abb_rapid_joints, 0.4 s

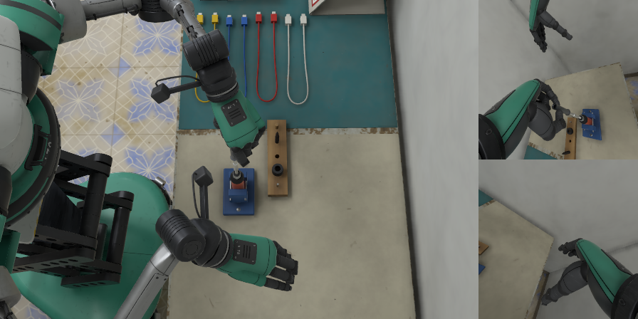R joints 90 50 -58 108 -117 94 -131, 541 -181 276, 0 0 -100, 100 0 0, 96, tips 15 -12 123, 21 106 124, 4 106 125, -13 107 122, -28 104 102. L joints 74 35 -46 110 74 -85 8, 483 35 242, 2 -3 -100, -58 82 -4, 2, tips 18 -34 106, 19 -56 108, 6 -45 64, -10 -42 57, -21 -41 52. Torso joints 239. Camera 578 -421 1347, -7 37 -93, 99 10 -4
T_ROB_R: MoveAbsJ [90.0,49.9,-57.9,108.2,-117.0,94.0,-130.5], vmax, fine, tool0;
T_ROB_R: g_MoveTo 96.0;
T_ROB_R: Set_thumb [15.0,-12.0,123.1];
T_ROB_R: Set_index [21.1,105.7,124.2];
T_ROB_R: Set_middle [4.0,106.3,125.3];
T_ROB_R: Set_ring [-12.5,106.7,121.6];
T_ROB_R: Set_little [-28.2,104.4,102.2];
T_ROB_L: MoveAbsJ [73.9,34.7,-45.5,110.0,73.8,-85.4,8.3], vmax, fine, tool0;
T_ROB_L: g_MoveTo 1.7;
T_ROB_L: Set_thumb [17.8,-33.7,106.4];
T_ROB_L: Set_index [18.7,-56.2,108.4];
T_ROB_L: Set_middle [6.1,-44.7,64.4];
T_ROB_L: Set_ring [-9.8,-42.1,57.4];
T_ROB_L: Set_little [-21.4,-41.3,52.2];
Set_torso [239.0];

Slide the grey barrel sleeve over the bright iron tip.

T_ROB_L: MoveAbsJ [72.5,34.9,-45.8,109.6,73.7,-84.5,7.8], vmax, fine, tool0;
T_ROB_L: g_MoveTo 0.0;
T_ROB_L: Set_thumb [18.1,-36.0,104.7];
T_ROB_L: Set_index [19.5,-52.2,106.1];
T_ROB_L: Set_middle [6.1,-44.8,64.4];
T_ROB_L: Set_ring [-9.9,-42.2,57.3];
T_ROB_L: Set_little [-20.7,-40.9,52.4];
